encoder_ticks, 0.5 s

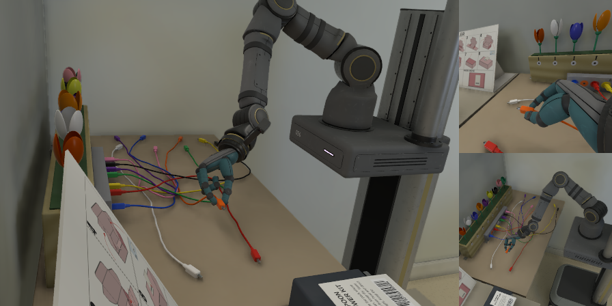R joints 21 58 43 114 -18 -28 30, 504 262 80, 3 77 -64, 100 -4 0, 1, tips 13 29 104, 14 48 105, 5 37 53. Torso joints 588. Base. Camera 740 908 413, -34 -88 -33, -94 33 10
2290,2709,2535,3344,1841,1734,2392,1,13,29,104,14,48,105,5,37,53,588,0,0,2048

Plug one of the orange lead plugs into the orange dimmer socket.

2167,2570,2455,3385,2249,1593,2363,0,15,47,97,17,31,98,5,37,53,588,0,0,2048
